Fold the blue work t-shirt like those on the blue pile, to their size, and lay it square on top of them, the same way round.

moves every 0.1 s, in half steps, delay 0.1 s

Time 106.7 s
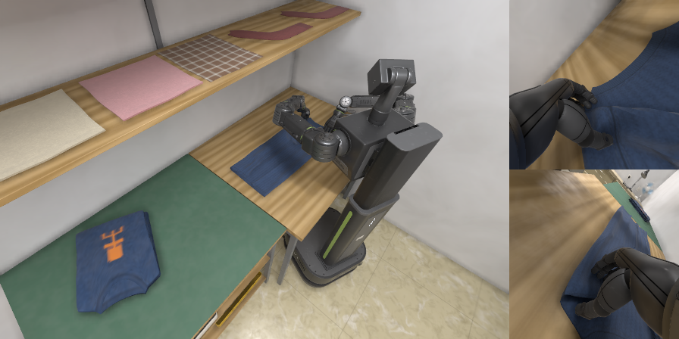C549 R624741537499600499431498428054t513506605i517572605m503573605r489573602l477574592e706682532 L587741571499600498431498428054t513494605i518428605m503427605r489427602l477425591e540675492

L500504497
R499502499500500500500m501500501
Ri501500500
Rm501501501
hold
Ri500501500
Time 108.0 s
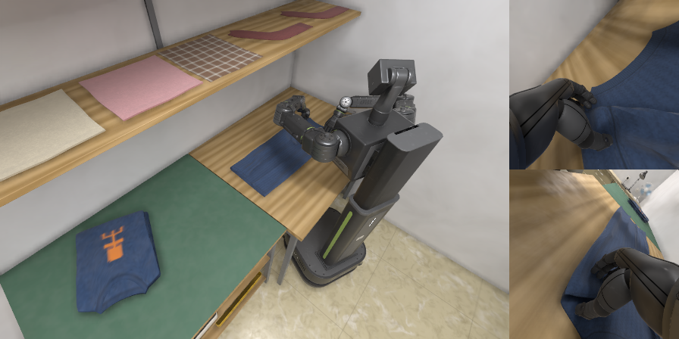C549 R624741537498600498431497428053t513506605i518572605m503572605r489571602l477572592e706683532 L587742571498600498431497428054t513494604i517427605m503427605r489429602l477427591e541675492

R494504492500500500500t501524496i500487499m500493499r500496500l500497500 L494504492t501476497i500514499m500509499r500505500l500504500
Rt502521495i500486498m500492499r500495500l500495500 L493504490t502478496i500513499m500509499r500505500l500504500
R494504495t501514497i500488499m500491500r500492500l500493500 L494504492t501484496i500511498m500509499r500508500l500507500
R494504495i500490499m500492500r500492500l500492500 L493504493i500509499m500508500r500508500l500508500
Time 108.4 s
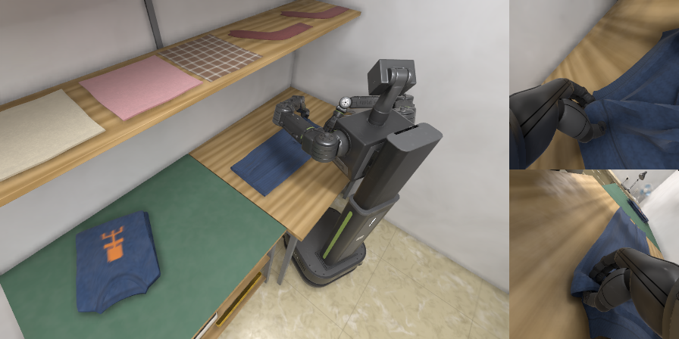C549 R623742536497600498431497428021t514529601i518561604m503564604r489564602l477566592e706683532 L587742570498600498431497428021t514472602i517440605m503436604r489436602l477434591e540675492

R494504492t500500501i500494500r500493500l500493500 L491504492t500499500i500506499r500508500l500508500
R494504492t500498501m500495500r500494500l500494500 L493504490t499503501i500503500r500506500l500506500
R494504492t500496501r500495500l500495500 L493504490t499504502m500502500r500505500l500505500
R494506492t500499501r500496500 L494504492m500502500
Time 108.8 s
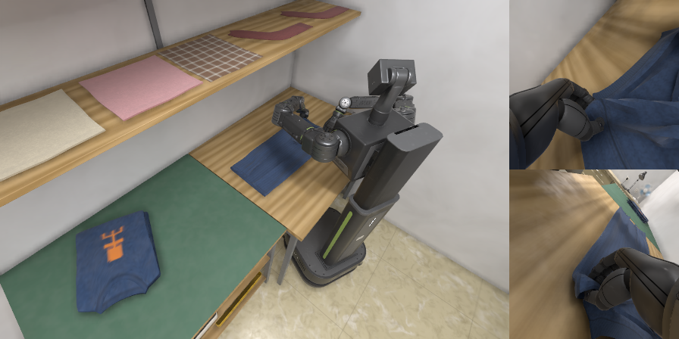C549 R622742535497600498431497428014t513530602i518555604m503557604r489556603l477557592e706683532 L586742569498600498431497428013t514469601i517445604m503442604r489445602l476443591e539674492

R494506492t500498501l500497500 L493504490r500502500
R494504492t501505499i500497500m500498500r500498500 L493506490t500496500i500504500m500503500r500502500l500502500
R494504492t502513496i499493499m500496500 L491506492t501489496i500508498m500505499
R494504492t502516494i499492498m500495499r500498500l500499500 L491506492t501487496i500510498m500506499r500502500
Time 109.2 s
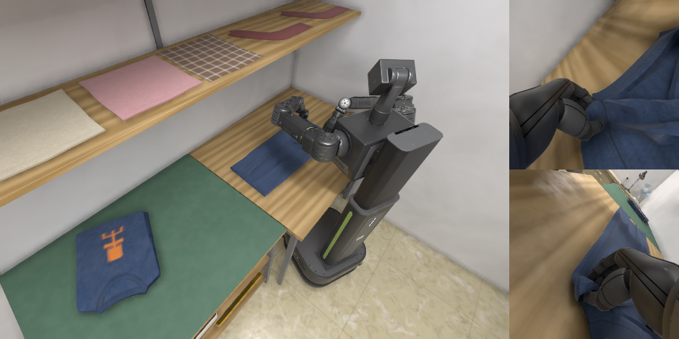C549 R622742534497600498431497428013t513528603i518552604m503555604r489552603l477553592e705683532 L585742569498600498431497428011t513469602i517446604m503444604r489448602l476446591e538674491

R494504492t502515495i499492498m500495499r500498500l500498500 L493506490t501488496m500506499r500502500l501502500
R494504492i500493498r500498500l500497500 L493504490i500509498r500503500l501502500
R494506492t502511496i500493498m500496500r500498500 L491504489t501491496i500510497m500505499r500503500l500503500
R493506490t502512495i500492497m500496499r500498500l500498500 L491506489t501490496m500505499r500503500l500503500
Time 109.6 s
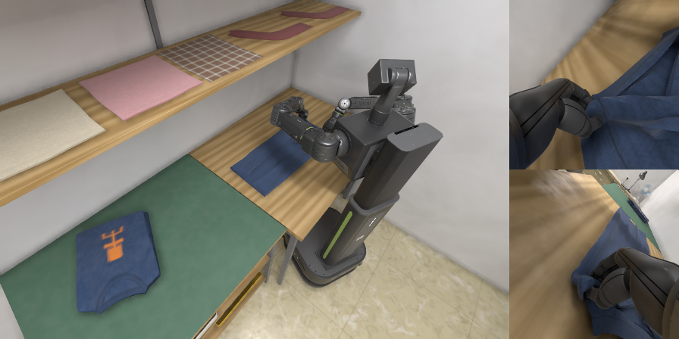C549 R621742534497600498431497428003t513534601i517549604m503551604r489550602l477551592e705684532 L584742568498600498431497428003t514464601i518449604m503448604r489450603l477448591e536674490

R493504490m500495499r500498500l500498500 L491506489t501489496i499510497m500505499
Rt502513495i500492497r500498500 Lm501505499r500502499l500502500
Lt501489495i499511497m501506498r500502499
R496506496i500491497l500499500 Lt501488495r500503500l500502500
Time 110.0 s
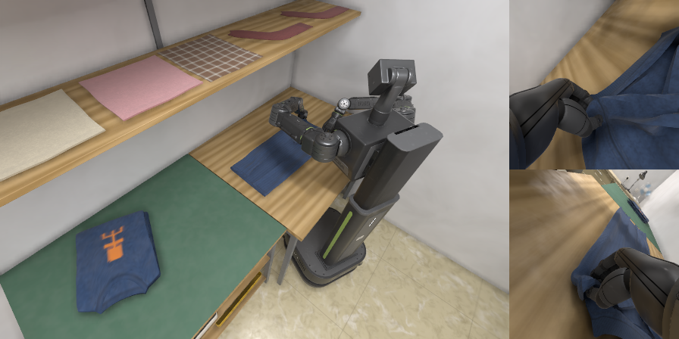C549 R620742533497600498431497428002t513534601i517549604m503550604r489547602l477549592e704684532 L583742567498600498431497428002t514464601i517449605m503449605r489452602l477451591e535674490

Rt502513495m501496499r500499500 Li500512496m500506498
R498506496l500499500
Rt502514494i499491497r500499500l500499500 Lt501487494m500507498l500501500
Rm500496499r500499500 Li500512496
Rl500499500 Lr500501499
Ri500490497m500495499r500499500
Rt502515494 Lt501486494i499512496r500502500l500501500
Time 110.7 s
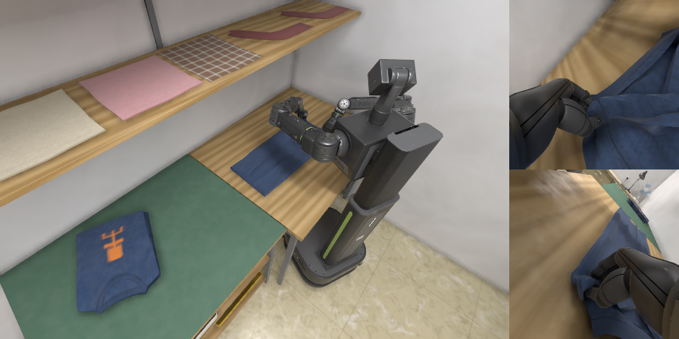C549 R620741533497600498431497428002t513534602i518548605m504549605r489546603l477547592e704684532 L583742567498600498431497428001t514464602i518450605m503450605r489455602l477454591e535674490

Rm500495498r500498500l500499500
R500500497t502516494i499490496m500495498 L496502496
R498490496l500498500 L494490495m500507497
R497478494 L493478493
R494466492t502516493i499489496m500494498r500498499 L494466492i499513495
R493456490t502516493 L494456489l500501500
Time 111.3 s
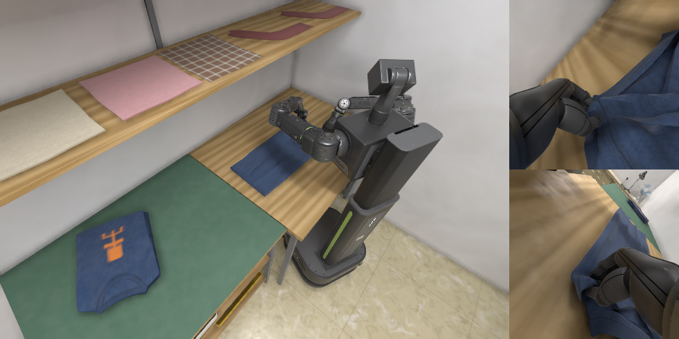C549 R620740532498600498431497428001t513535603i518548605m503548605r489544603l476545592e704683532 L583741567498600497431496428001t514464602i518450605m503451605r489456603l477454591e534673489

R491452489 L492450488
R488450486t502517493l500499500 L488450486t501485493
R485450484i499488495 L485448484501500499500
R482450481501500499500m501494497r500499500 L482448481
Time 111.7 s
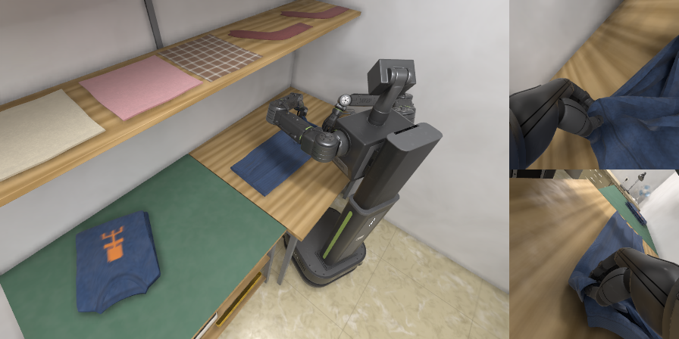C549 R618734531498600498431497428001t513535603i518548605m503548605r489543602l476545592e704681533 L582734565497600497431496428001t514465602i517451605m503451605r489456603l476455591e531669488

R478450477 L478446477e471464484
R475450474 L476448473
R472450469m500493497 L473450470
R469452466e474482517 L469452466
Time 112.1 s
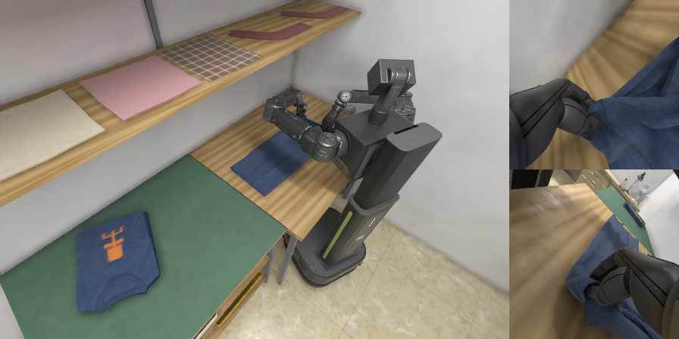C549 R615726528498600499431498428001t513535603i517548605m504548605r489543602l476544592e703679535 L579726562498600498431497428001t514465602i517451605m503451605r489456603l476455591e527663485

R464454462499500499500 L464454462
R461456459i500487495r500499500 L461456459
R458460454t503518492 L459458456
R456462454501500499500 L456460454501500499500
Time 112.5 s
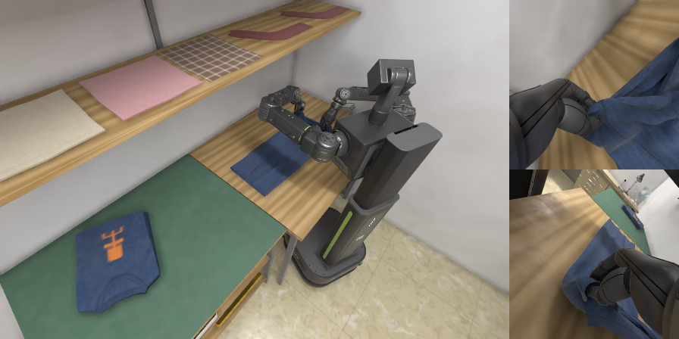C549 R610719523499600498431498428000t513535603i517548605m503548605r489543602l476544592e699677537 L574719557498600498431497428001t513465602i517451605m503451605r489456603l476455591e520658480

R454466450t502518492l500499500 L453464451
R450468448 L451468447
R448472444 L450472445
R447474443 L448474444e461486445
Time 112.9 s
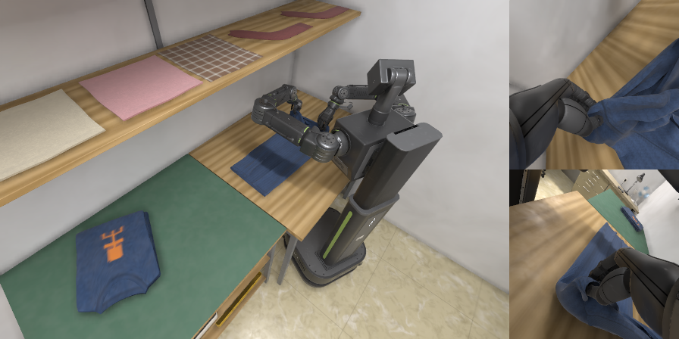C549 R603713516500600499431499428000t513535603i518548605m503548605r489543602l476543592e691675540 L567713550498600499431498427001t513465602i517451605m503451605r489456603l476455591e513656471

R447478443 L447478446
R447480443500500500500 L445480444
R447484443e428488513 L445484444
R448486444 L448486444
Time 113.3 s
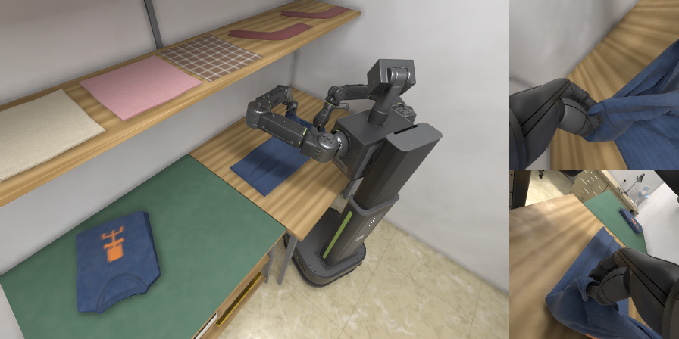C549 R595709507500600499431499428000t513535603i518548605m503548605r489543602l476543592e681674543 L559709541499600499431499427001t513465602i517451605m503451605r489456603l476455591e507654462

R448488444 L450488445500502500500
R451490447500500500500 L451490447
R453492448 L451492450
R455494451 L454494452499500499500
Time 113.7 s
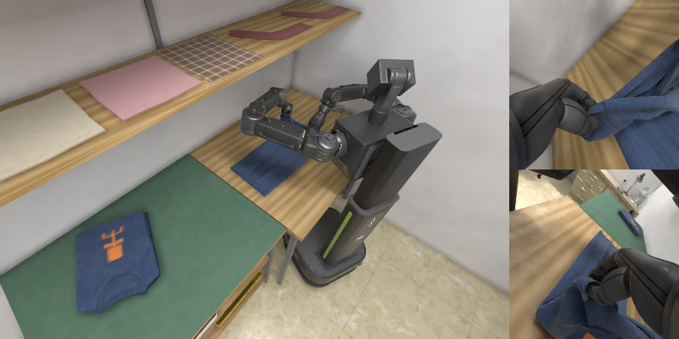C549 R587707498500600500431500428000t513535603i518548605m503548605r489543602l476543592e669672544 L550707533499600500431499428001t513465602i517451605m503451605r489456603l476455591e502654451

R458496454 L457494455
R463496458 L461496459e485504451
R467498462 L467496462500500500500e488502457
R473498470 L476498470e491500465
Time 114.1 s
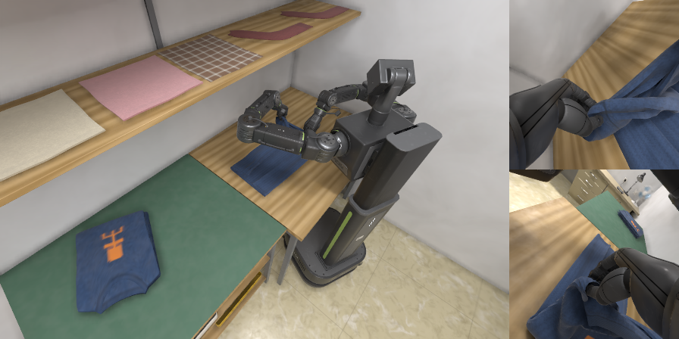C549 R580707491501600500431500428000t513535603i518548605m503548605r489543602l476543592e659672543 L543707526500600499431499428001t513465602i517451605m503451605r489456603l476455591e499656442

L485498481
hold
hold
hold
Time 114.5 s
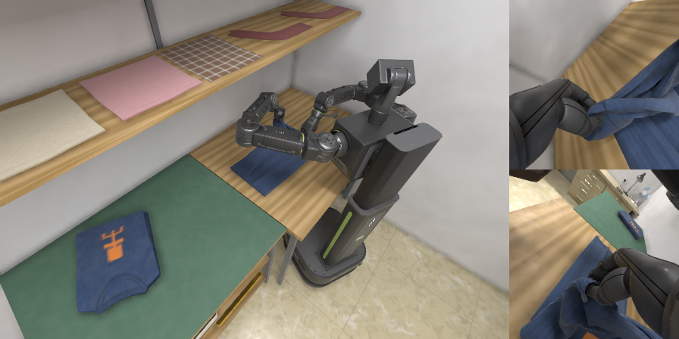C549 R576707487501600500431500428000t513535603i518548605m503548605r489543602l476543592e654671543 L540706522500600500431499428001t513465602i517451605m503451605r489456603l476455591e498656437

hold
hold
L504498501
R504500498
hold
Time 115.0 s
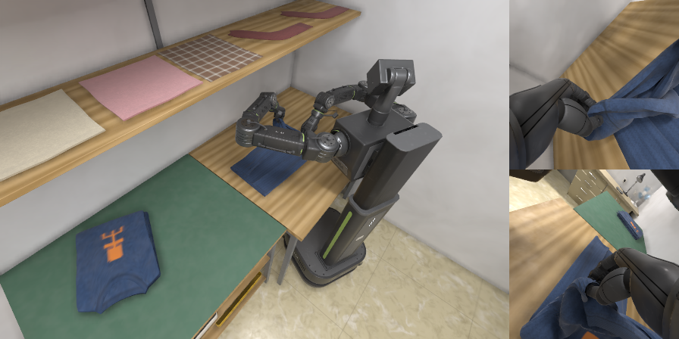C549 R576707487500600499431500428000t513535603i518548605m503548605r489543602l476543592e654671543 L540706522499600499431499428001t513465602i517451605m503451605r489456603l476455591e498656437

L506500500
R504498498
hold
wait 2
L503498500
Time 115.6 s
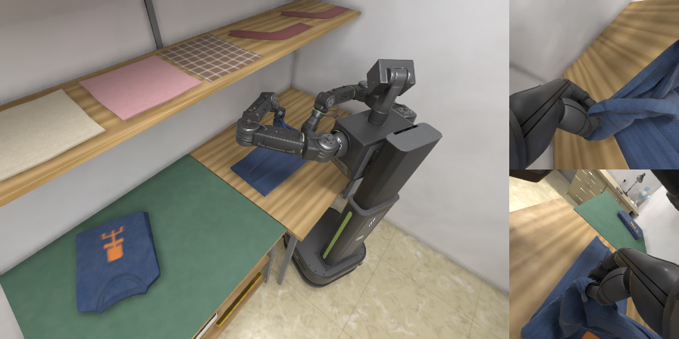C549 R576707487500600499431500428000t513535603i518548605m503548605r489543602l476543592e654671543 L540707522499600499431499428001t513465602i517451605m503451605r489456603l476455591e498656438

R504500501 L506498503 B500500501
R507500504500502500500 L509498508500502500500 B499501504
R510500507 L513498512 B498501506
R512498511500504500500 L516498515500504500500 B498502508
R515498514500504500500 L521498519500504500500 B498502510
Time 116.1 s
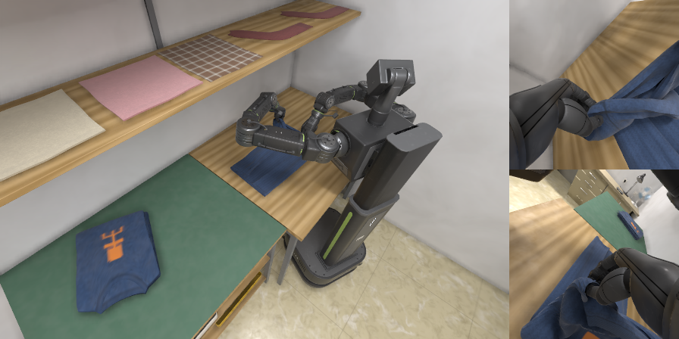C549 R576707487500600499431500428000t513535603i518548605m503548605r489543602l476543592e654671543 L540707522500600499431499428001t513465602i517451605m503451605r489456603l476455591e498656438

R518498519500506500500 L524498524500506500500 B497502512
R519500520500508500500 L527498530500508500500 B496503513
R522498523500508500500 L533498533501508501500 B496503515
R524498524500508500500 L534498537503508500500 B496503517
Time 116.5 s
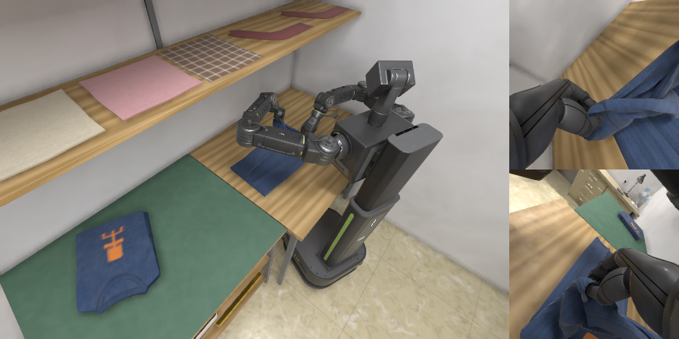C549 R576707487500600499431500427000t513535603i518548605m503548605r489543602l476543592e654672543 L540707521500600499431499428001t513465602i517451605m503451605r489456603l476455591e498655437

R525498529500510500500 L539498541503508500500 B496504519
R528500534500510500500 L541498544500510500500e521494560 B495504519
R528500534501512499500e548490506 L543498548500512500500 B495504521
R533498535501512499500e550492505 L547498549500512500500 B495504522
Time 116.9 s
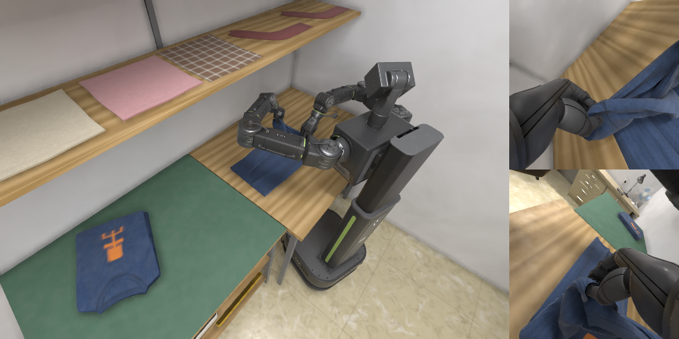C549 R576707487500600499431500427000t513535603i518548605m503548605r489543602l476543592e653672543 L539707521500600499431499427001t513465602i517451605m503451605r489456603l476455591e499655436

R534498537501512501500e555492505 L549498553501512501500 B495505523
R533500538500512500500 L549500553501512501500 B494505523
R534500540500512500500 L550498555501512501500 B494505524
R534498540500512500500 L552498556503512500500 B494505525
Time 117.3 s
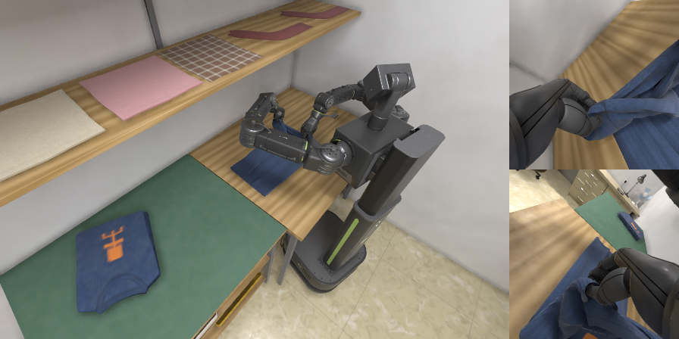C549 R576707486500600499432500427000t513535603i518548605m503548605r489543602l476543592e653671543 L539707521499600499431499427001t513465602i517451605m503451605r489456603l476455591e502655435

R536498541500514500500 L553498557501512499500 B494505525
R534498542500514500500 L552498559501514499500 B493505525
R536500541500514500500 L553498557500514500500 B493505525
R536500541501514499500 L552498556501514501500e541504573 B494505525
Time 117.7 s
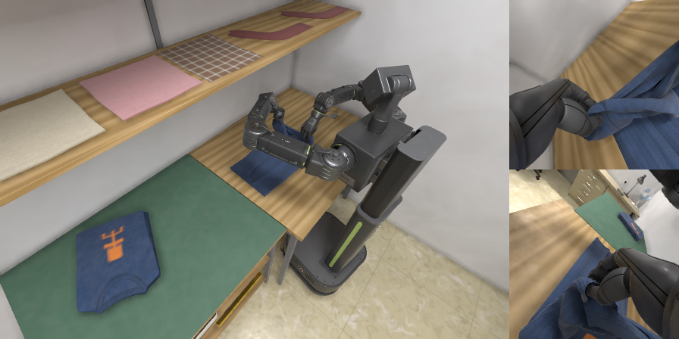C549 R576707486500600499432500427000t513535603i518548605m503548605r489543602l476543592e653670542 L539707521500600499432499427001t513465602i517451605m503451605r489456603l476455591e505656434

R534500540501514499500 L552498556501512501500 B494505524
R533500541501512499500 L549500556501512501500 B494505524
R533498538500512500500 L549500553501512501500 B494504523
R533498535500512500500 L547498549501512501500 B495504522
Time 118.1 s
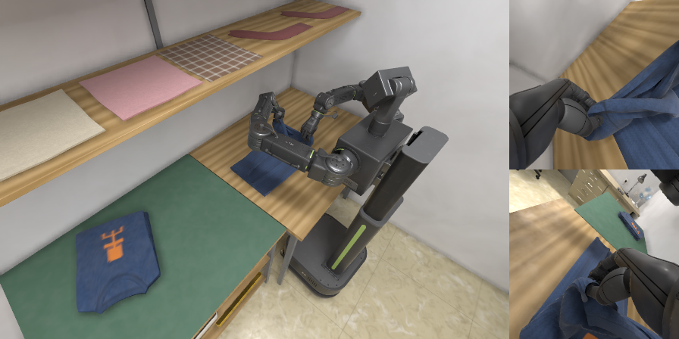C549 R576707486501600500432500427000t513535603i518548605m503548605r489543602l476543592e654670541 L539707521499600499432499427001t513465602i517451605m503451605r489456603l476455591e510657433

R531498534500512500500 L546498548500512500500 B495504521
R528500534500510500500 L543498548501510499500 B495504520
R525500531500510500500 L539500544501510499500 B495504519
R524498527500510500500 L537498539503510500500 B496504517
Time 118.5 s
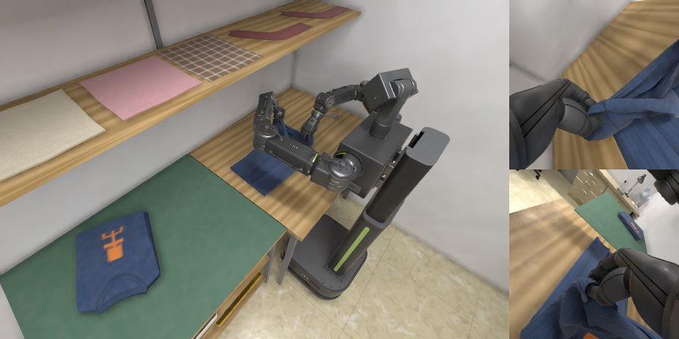C549 R576707486500600499431500427000t513535603i518548605m503548605r489543602l476543592e655670539 L540707521500600499431499427001t513465602i517451605m503451605r489456603l476455591e515659432

R522498526500510500500 L535498535501508501500e539502549 B497503516
R519498523501508499500 L531498531501508501500e536500544 B497502514
R518500519501506499500 L528498529500506500500 B497502512
R516500515500506500500 L524498524500506500500 B497502510
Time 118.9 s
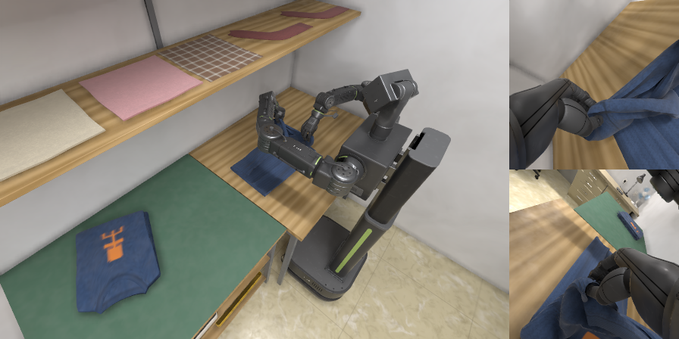C549 R576707487500600499431500428000t513535603i518548605m503548605r489543602l476543592e656669538 L540707522500600499431499428001t513465602i517451605m503451605r489456603l476455591e520659433

R513498512 L519498518 B498502508
R510498509500504500500 L513498512501504501500 B498502506
L510500509 B499501504
hold
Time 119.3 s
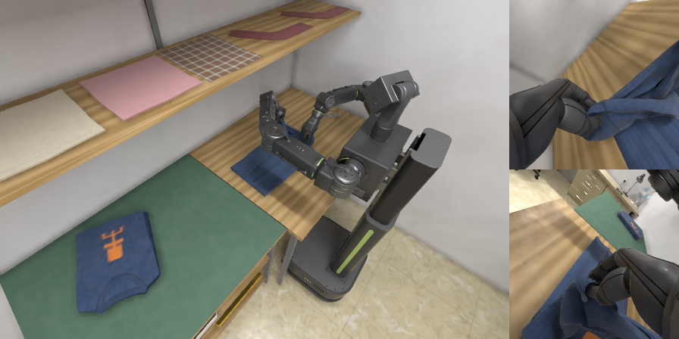C549 R577707487500600499431500428000t513535603i518548605m503548605r489543602l476543592e657669537 L540707522500600499431499428001t513465602i517451605m503451605r489456603l476455591e523660433

R503500500 L504498501
hold
hold
R500498497
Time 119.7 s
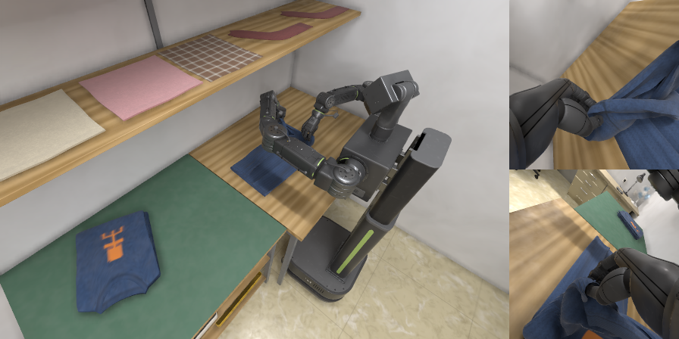C549 R577707487501600499431500428000t513535603i518548605m503548605r489543602l476543592e658669537 L541707523499600500431499428001t513465602i517451605m503451605r489456603l476455591e524660434

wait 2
R489498485 L489496485
R476496473 L476494473
R463494458 L461494459
R453492451 L451494450
